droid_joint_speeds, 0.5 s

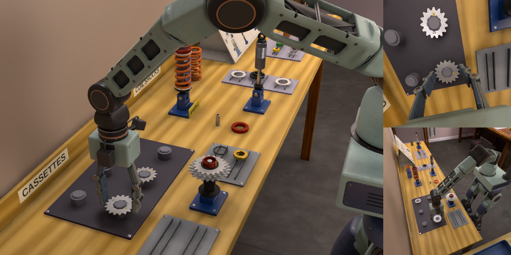R joints -34 60 -27 85 34 43 82, 573 155 39, 1 0 -100, -100 -2 -1, 70. Torso joints 429. Base. Camera 68 949 806, 32 -79 -53, -93 -38 0

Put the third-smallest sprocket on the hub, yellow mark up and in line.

[-0.02, -0.03, -0.03, 0.02, 0.01, 0.02, -0.01, 0.53, 0.002, 0.000, 0.000, 0.000]
